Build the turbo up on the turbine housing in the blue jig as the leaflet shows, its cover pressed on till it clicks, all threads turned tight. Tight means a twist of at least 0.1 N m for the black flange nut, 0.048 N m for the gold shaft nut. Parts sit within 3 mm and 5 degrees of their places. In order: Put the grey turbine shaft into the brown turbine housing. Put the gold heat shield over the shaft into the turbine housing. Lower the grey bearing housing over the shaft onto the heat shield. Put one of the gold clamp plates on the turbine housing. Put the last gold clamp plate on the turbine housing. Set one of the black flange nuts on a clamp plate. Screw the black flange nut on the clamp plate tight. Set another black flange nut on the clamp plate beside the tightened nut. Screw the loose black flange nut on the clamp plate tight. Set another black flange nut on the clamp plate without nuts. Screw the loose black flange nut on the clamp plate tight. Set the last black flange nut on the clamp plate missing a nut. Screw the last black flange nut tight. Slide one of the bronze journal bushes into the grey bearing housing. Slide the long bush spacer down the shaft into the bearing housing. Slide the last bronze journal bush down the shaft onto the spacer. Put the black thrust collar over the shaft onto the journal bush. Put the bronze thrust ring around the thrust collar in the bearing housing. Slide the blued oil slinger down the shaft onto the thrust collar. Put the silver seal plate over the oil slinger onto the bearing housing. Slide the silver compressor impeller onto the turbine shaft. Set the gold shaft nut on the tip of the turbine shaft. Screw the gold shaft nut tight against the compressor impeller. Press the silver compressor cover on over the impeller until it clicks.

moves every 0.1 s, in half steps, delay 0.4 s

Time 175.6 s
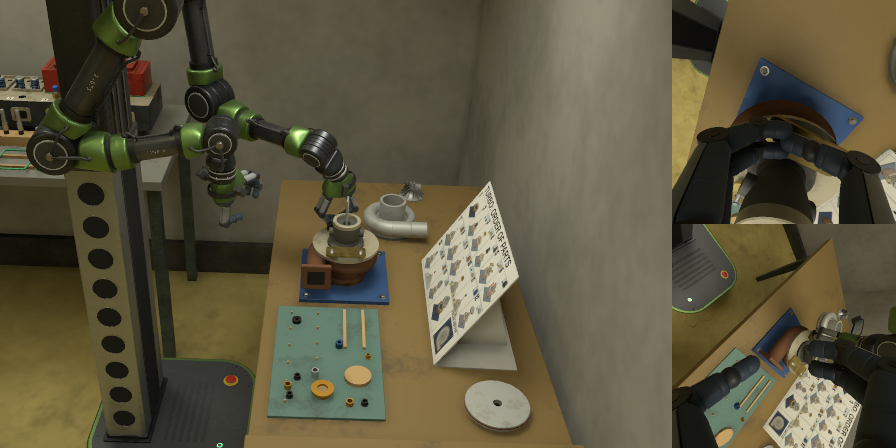C532 R461728632531577556540436566046t500468630i512531631m488531631e365680608 L514765677492600496592509539000t500505625i512499626m488499626e428697716

L492492500t500509502i500488503m500488503
L493488501t500512502i500486503m500486503
L496484501t500511502i500488502m500488502
hold
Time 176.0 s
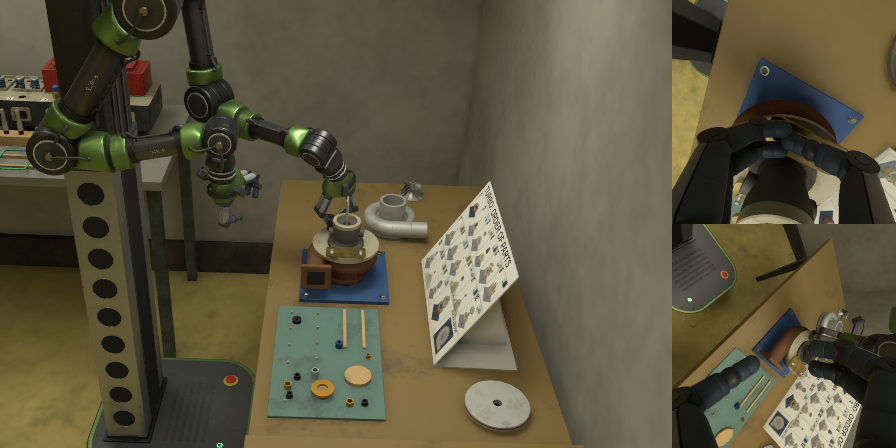C532 R461728632531577556540436566046t500468630i512531631m488531631e365680608 L513765677492600496592508539000t500506627i512498627m488498627e428697716

Lm500497500
hold
hold
L500498500
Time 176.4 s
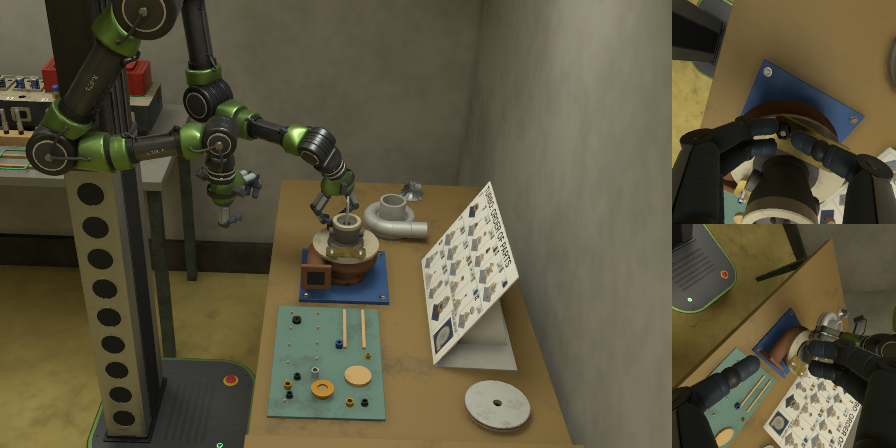C532 R461728632531577556540436566046t500468630i512531631m488531631e364681608 L512764677492600497592509539015t500517629i512485630m488485631e427698716

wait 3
L499500501500492500500t500499500i500501500
L499502501499482499500m500501500
L499506501499468499500
L499510501500456500500t500499500
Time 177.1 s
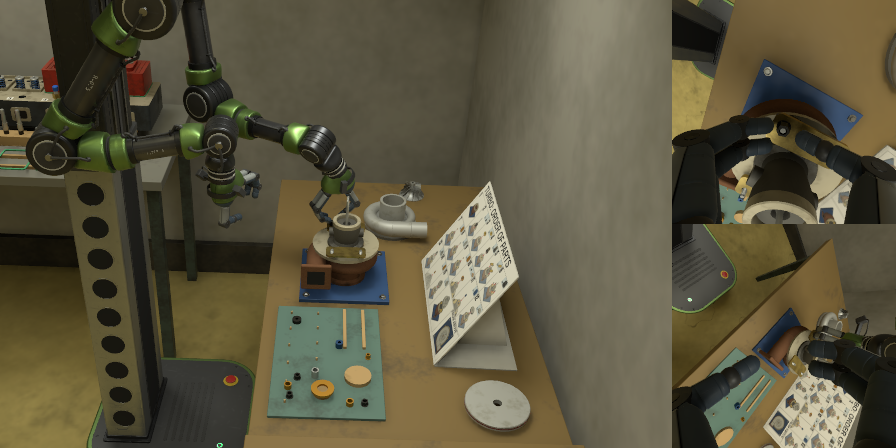C532 R461728632531577556540436566046t500468630i512531631m488531631e365680608 L513763677492600497592509539021t500520630i512482631m488482631e427698716

L499512501500452500500
L497514500500458500500
L499512499500472500500
L497510500
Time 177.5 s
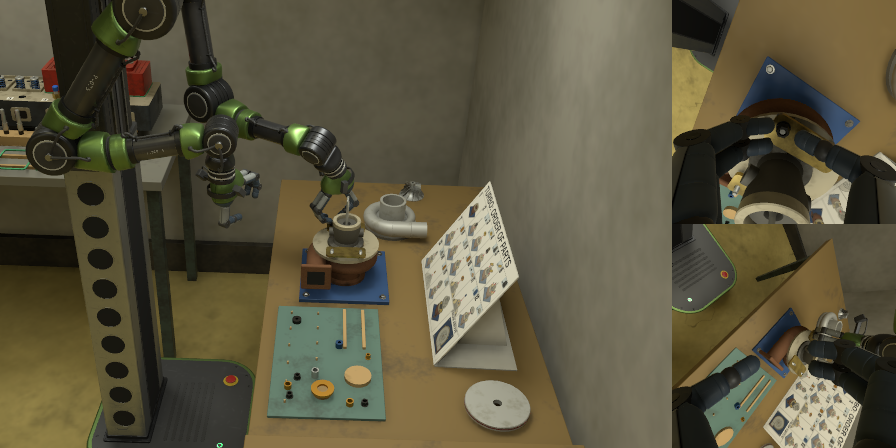C532 R461728632531577556540436566046t500468630i512531631m488531631e365680608 L513763677493600495586508550019t500519630i512483631m488482631e428697716

L499504501500494500500
L499504501
hold
hold
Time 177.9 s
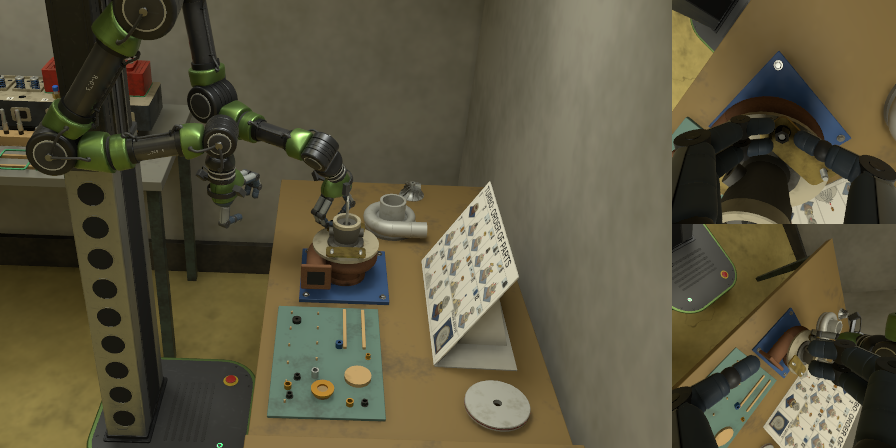C532 R461728632531577556540436566046t500468630i512531631m488531631e365680608 L513766677494600494573508568019t500518630i512483631m488483631e430697714

Lt500496501i500504500m500504500
Li500505500m500505500
Lt500496501i500505500m500505500
Lt500495500i500505500m500505500
Lt500495500i500505500m500505500
Lt500501500i500505500m500505500
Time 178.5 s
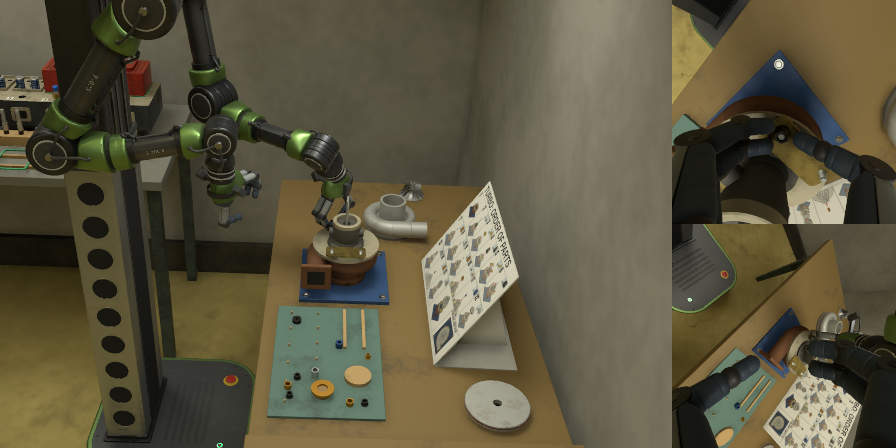C532 R461728632531577556540436566046t500468630i512531631m488531631e365680608 L513766677495600494572508569017t500517629i512483631m488483631e431697714

Li500506500m500505500
Lt500502500i500500499m500506499
Lt500497499i500501499m500501499
Lt500494498i500501498
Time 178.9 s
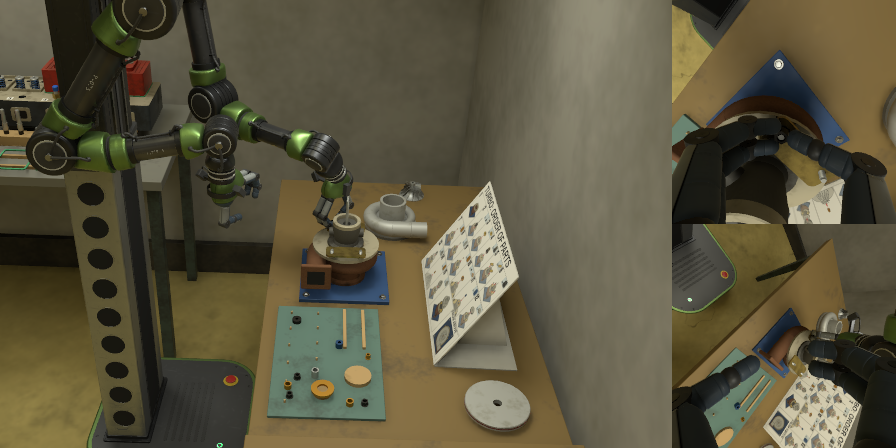C532 R461728632531577556540436566046t500468630i512531631m488531631e365680608 L513766677495600494572508569005t500511629i512489631m488489631e431697714

Lt500492497i500504498m500501498
Lt500494497
Lm500503498
hold
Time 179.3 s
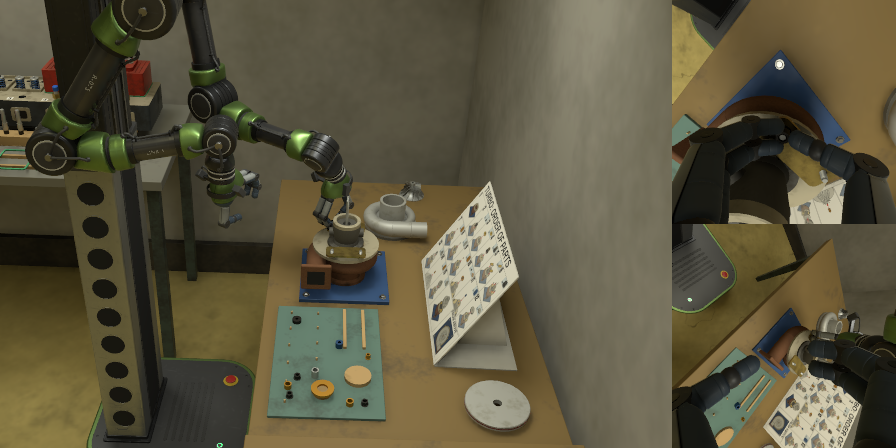C532 R461728632531577556540436566046t500468630i512531631m488531631e365680608 L513766677495600494572508569004t500513629i512491631m488493631e431697714

hold
Lt500492496i500507497m500506497
L497500500500502500500t500488493i500510495m500509495
L497500500500512500500t500488492i500510494
L497500500500522500500m500509494
L497500500501530499500
L497500500501532499500
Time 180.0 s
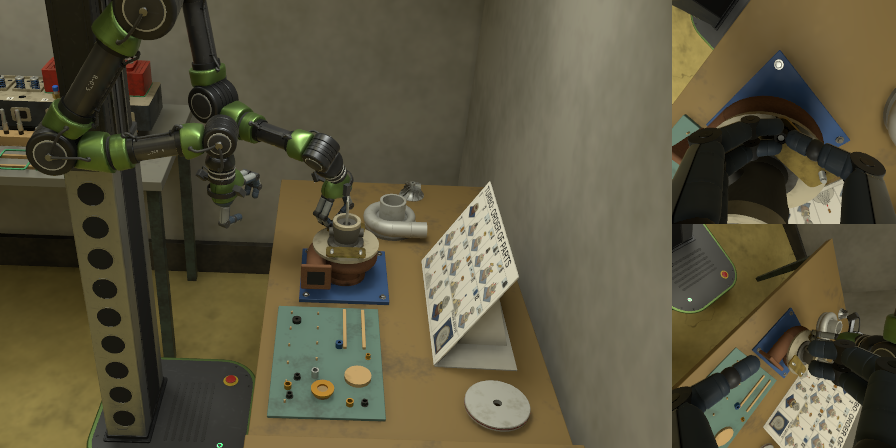C532 R461728632531577556540436566046t500468630i512531631m488531631e365680608 L513766677494600494572509569002t500510628i512491630m488492630e431697714

L497500500501534499500
L497500500499532499500
L497500500499522499500
hold
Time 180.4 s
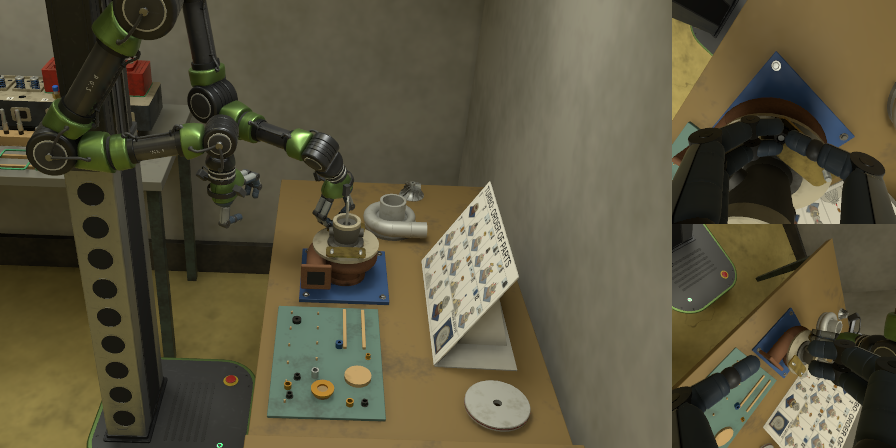C532 R461728632531577556540436566046t500468630i512531631m488531631e365681608 L513766677493600494578509562001t500510628i512491630m488492630e430697714

hold
L497500500501502499500
hold
R500500500t500505500i500496500m500497500 Lt500491495i500509496m500506497
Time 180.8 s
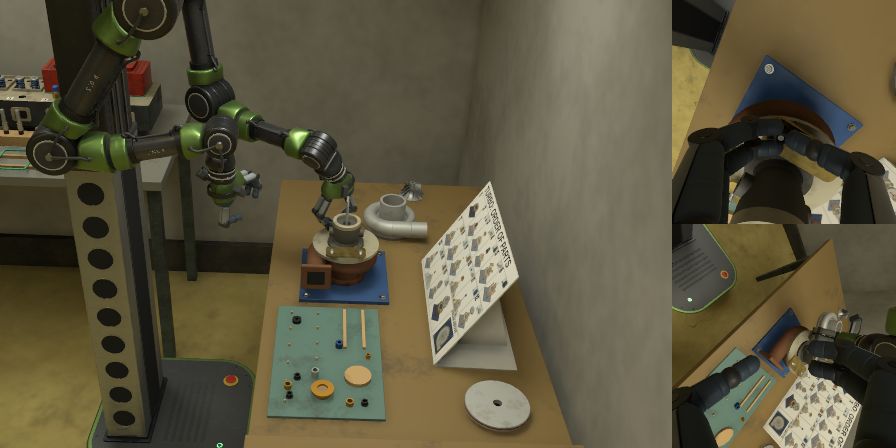C532 R461728632531577556540436566046t500468630i512531631m488531631e365680608 L513766677492600495588509547001t500510628i512491630m488493630e428697716

R514504498500506500500t500512500i500488500m500489500 Lt500497499i500503499m500502499
R533504494500512497500t500512500i500488500m500488500 Lt500501500i500499500m500499500
R560496485502520493500t500502499i500498499m500498499 Lt500502500i500498500m500498500
R581480479502528487500t500505498i500497499m500496499 L497500500t500503500i500496500m500496500
R596454471504534480500t500502499m500499499 L497494500t500504500i500495500m500495500
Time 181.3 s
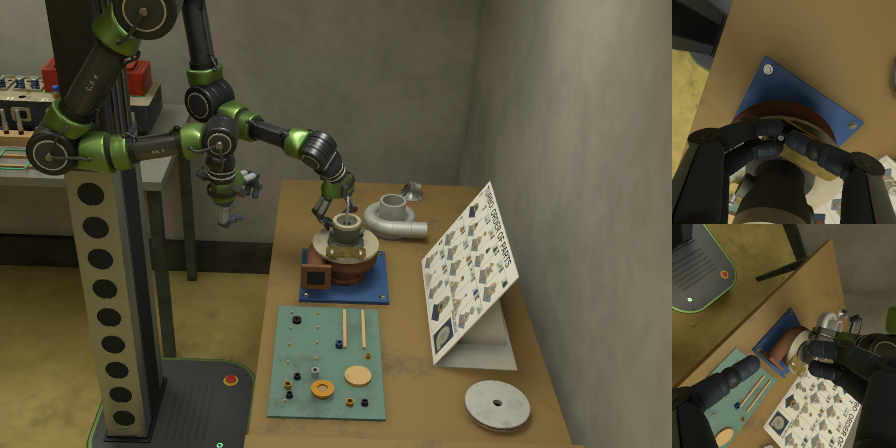C532 R461728632531577556540436566045t500468630i512531631m488531631e365681608 L513766677492600496589509545001t500510628i512491630m488493630e428697716

R602434468504538477500t500505498i500496499m500496499 L496488501t500508500i500492500m500489500
R603426461504540475500t500506498i500495499m500495499 L497472503500504500500t500509501i500494500m500489500
R604430453505544476500t500500501i500498501m500497501 L497454506497504500500t500504501m500493500
R597444434506548480500t500500501i500499500m500499500 L491436519492500500500i500499500m500498500
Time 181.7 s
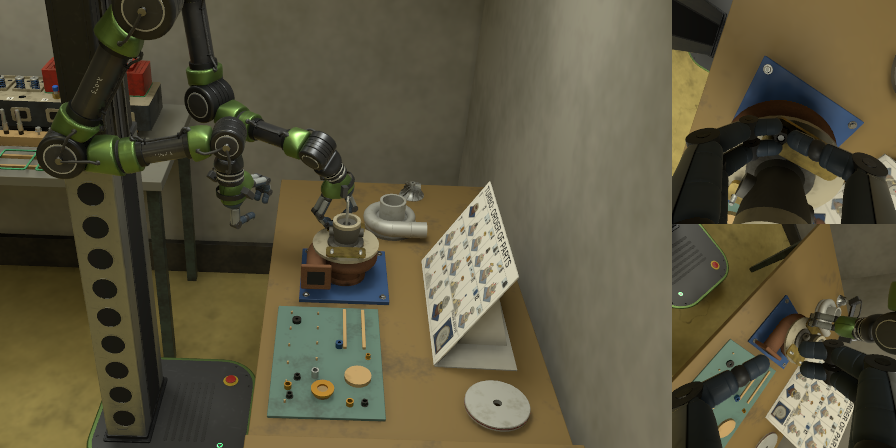C532 R470728630539575553544434561028t500477629i512522630m488523631e370684611 L513766677493600496589508545005t500512628i512489630m488491630e428697716

R588460413508554485500t500498502i500500501m500500501 L482424536483492502500m500501500
R576478394507560490500t500499501 L467418558472478502500
R567488381507562493500 L452414575463466502500
R561496375507562496500 L441408580459458500500
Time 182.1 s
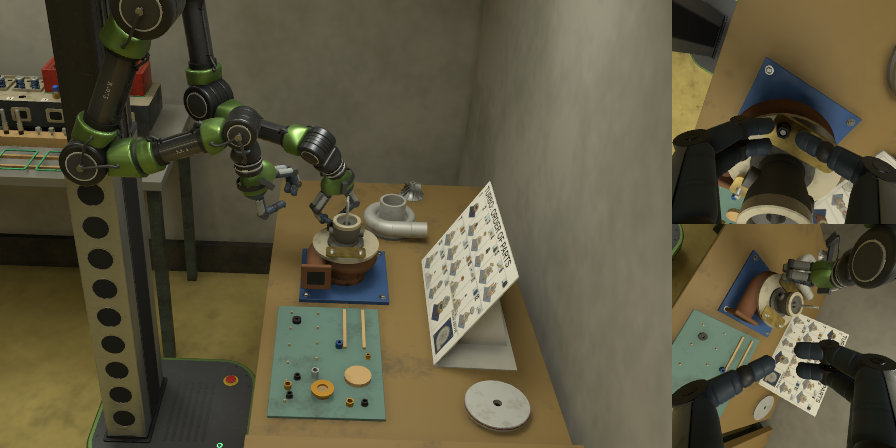C532 R488716623560567543548427549018t500483628i512518630m488518630e381690614 L513762677493600496590508544022t500520629i512482631m488481630e427698716

R558498372509560497500 L435402577459456500500
R558504372508556500500 L431398564459458500500
R553512375510554502500 L430396554460462499500
R536536392511550509500 L431396543463466496500
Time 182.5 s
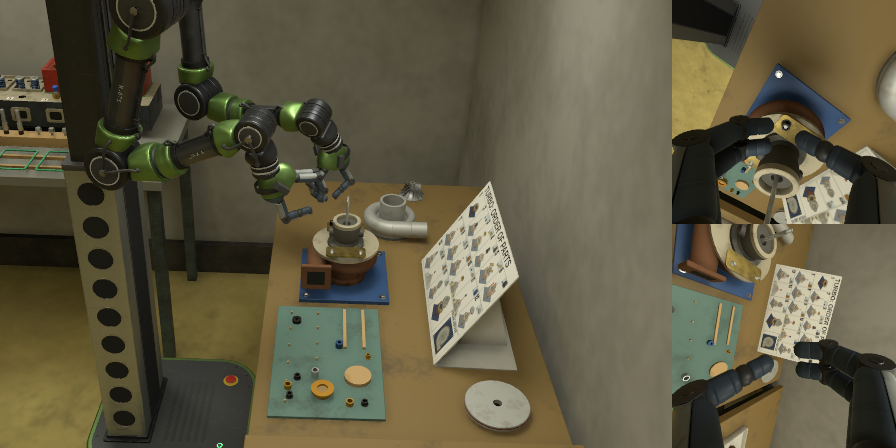C532 R504711605576561522555421528020t500481629i512518630m488518631e393694618 L508749685493598481584516551021t500519629i512482631m488481630e418698722

R514562413514548515500 L435400533468472495500
R489592442519542523500 L447418522476478495500
R467614462522538529500 L460440516483486497500
R457628477523536533500 L477468508
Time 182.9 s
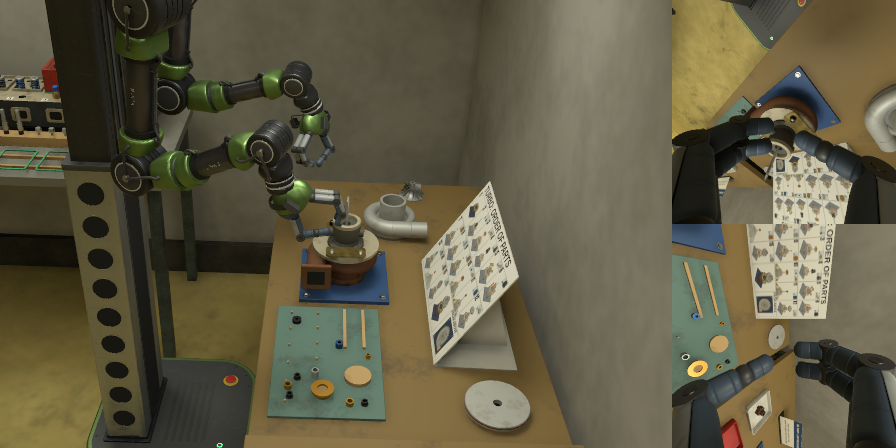C532 R514711583580560499560420503020t500481629i512518631m488518631e407697616 L497731697502590456570530565021t500519629i512482631m488481630e401696725

R453634481523536536500 L490486504
R455636481523536539500
R454636480523536542500
R455634479521536543500
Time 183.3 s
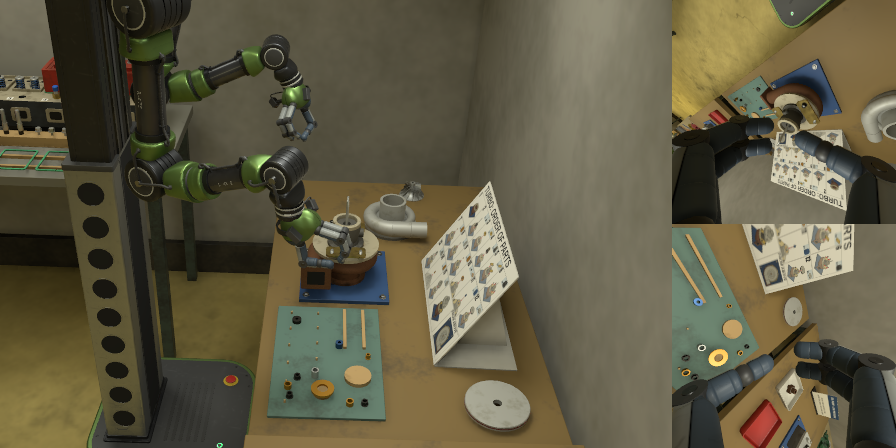C532 R514726570570570486567429478020t500481629i512518631m488518631e414698614 L488716701512581443561539569021t500519629i512482631m488481630e389693722

R454634480521536546500
R457630480522534548500
R460622480524532549500
R467596485521526543500
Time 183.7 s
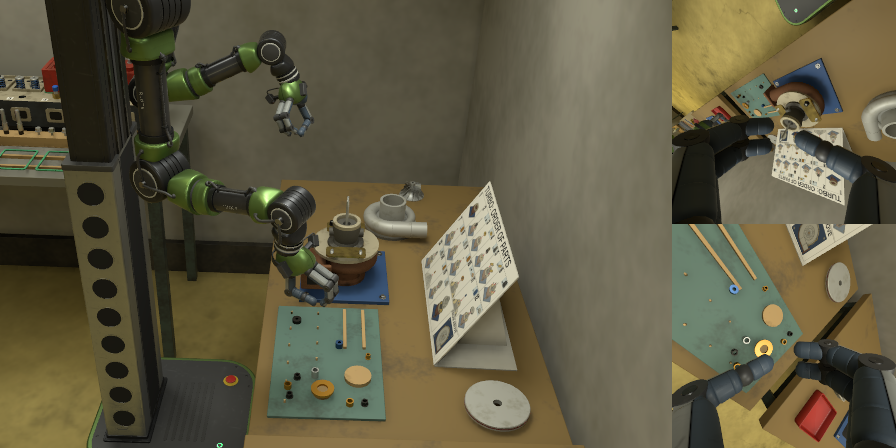C532 R506750566549585484573449454020t500481629i512518631m488518631e418698612 L487714701513580442560540569021t500519629i512482631m488481630e388693721

R476568489516518535500
R486536497
hold
hold
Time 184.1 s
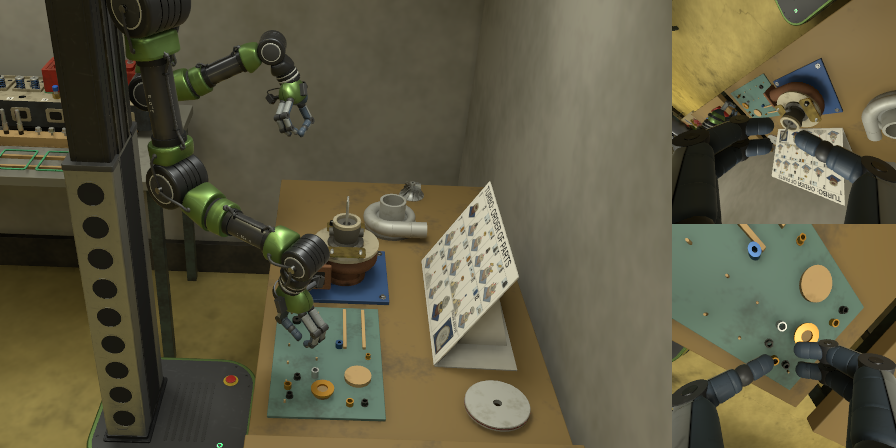C532 R498773563521597489572477434020t500481629i512518631m488518631e429697604 L487714701513581442560540569021t500519629i512482631m488481630e389693721

R496498501500500500500
hold
R500502500
R500508500
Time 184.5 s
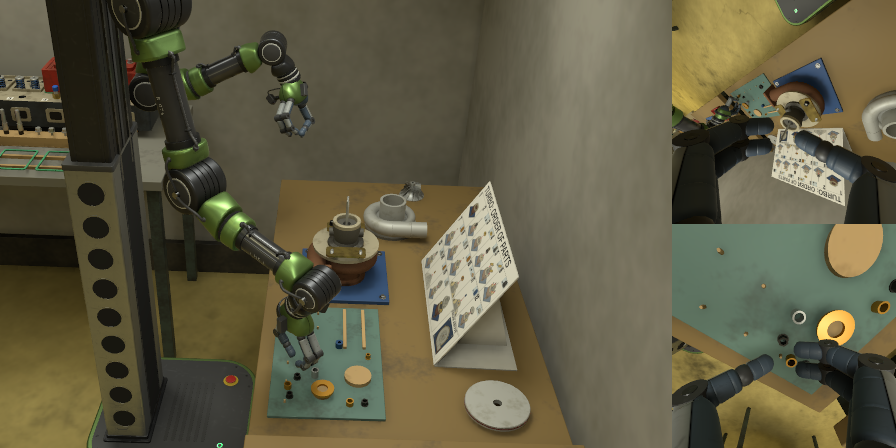C532 R495783561505600495568493427020t500481629i512518631m488518631e438695598 L487714701513581442560540569021t500519629i512482631m488481630e388693721

R500518500
R497532500
R499546499500498500500
R497550500
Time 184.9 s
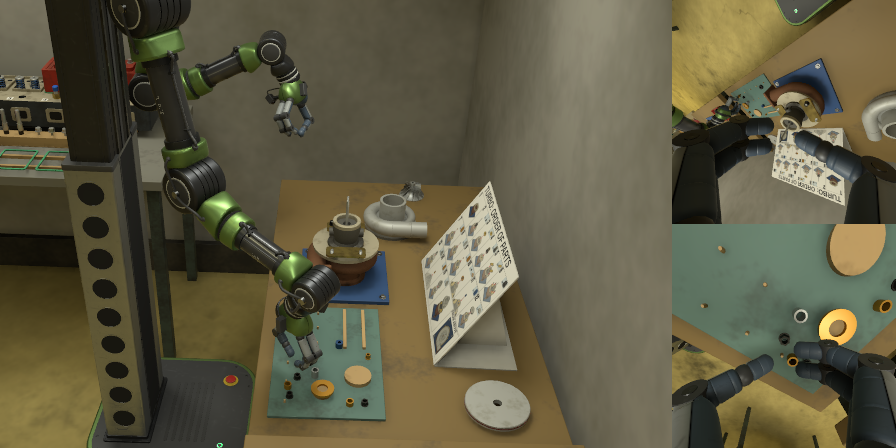C532 R494783561505600495568493427020t500481629i512518631m488518631e438695598 L487714701513581442560540569021t500519629i512482631m488481630e389693721

R499546499
R497532500
R497520500
R499510501
